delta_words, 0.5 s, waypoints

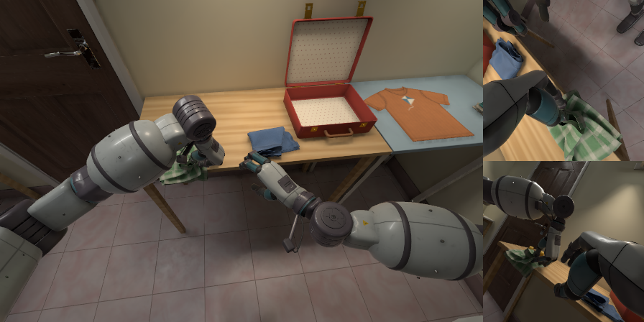R 28 518 318, -49 69 53, -39 -72 58, 55, tips 21 20 153, 30 96 154, 6 96 154. L -155 571 412, -60 76 25, -80 -59 -9, 0, tips 19 -47 154, 30 -61 154, 3 -61 154. Base. Head -6 54. Camera 600, 0 81 59, 100 0 0

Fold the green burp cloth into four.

R right 0 close 1t500500500i500500500m500500500 L right 9 away 1t506462483i497524489m504512494
